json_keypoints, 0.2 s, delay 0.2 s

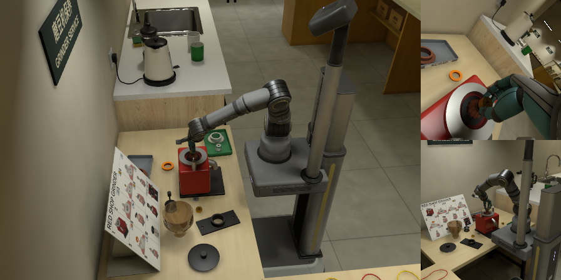R 414 4 202, 0 0 -100, 9 -100 0, 17, tips 13 24 105, 20 53 105, 4 53 105. Base. Camera 433 1270 1252, -6 -78 -62, -100 8 -1
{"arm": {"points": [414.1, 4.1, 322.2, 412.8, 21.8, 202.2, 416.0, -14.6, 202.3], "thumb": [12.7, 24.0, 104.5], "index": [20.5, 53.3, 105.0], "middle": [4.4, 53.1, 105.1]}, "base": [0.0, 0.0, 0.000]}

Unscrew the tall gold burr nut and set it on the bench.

{"arm": {"points": [415.1, 3.9, 321.5, 405.8, 9.9, 201.5, 424.3, -1.4, 201.5], "thumb": [15.0, 46.1, 96.5], "index": [18.6, 43.0, 101.5], "middle": [4.4, 43.7, 101.1]}, "base": [0.2, -0.1, 0.000]}
